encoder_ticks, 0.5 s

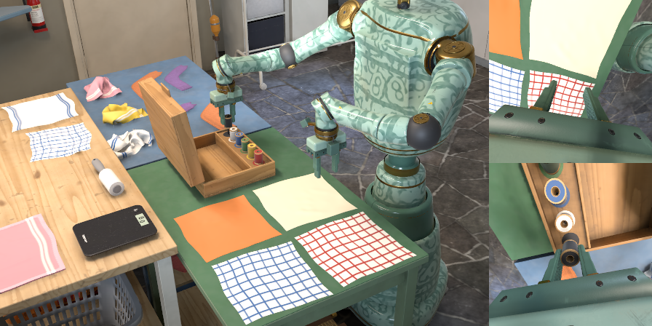R joints 37 46 -24 85 94 -124 -34, 483 -417 912, 2 0 -100, 100 0 2, 29. L joints 79 37 -87 110 111 -108 18, 418 142 969, -1 0 -100, -100 -1 1, 51. Torso joints 382. Base. Camera 1296 1447 1966, -36 -77 -52, -89 45 -5
2472,2566,1777,3010,3123,634,1661,29,2949,2474,1063,3303,3311,822,2249,51,382,0,0,2048

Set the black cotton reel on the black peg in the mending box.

2461,2555,1779,2994,3092,663,1634,21,2949,2474,1063,3303,3311,822,2249,51,382,0,0,2048
